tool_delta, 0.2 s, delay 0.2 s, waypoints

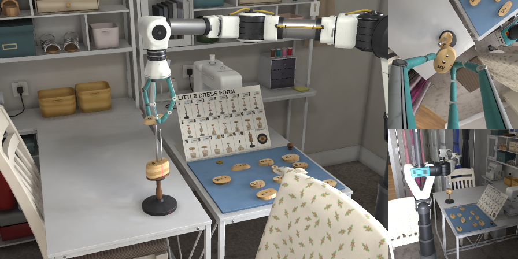R -121 564 1417, 0 100 0, 66 0 -75, 31, tips 0 -57 199, 5 2 200, -3 2 200. Base. Camera 1698, -1 39 92, 100 1 0

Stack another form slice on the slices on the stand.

R513486500500500500499t500507500i488494496m510495495 B501500500
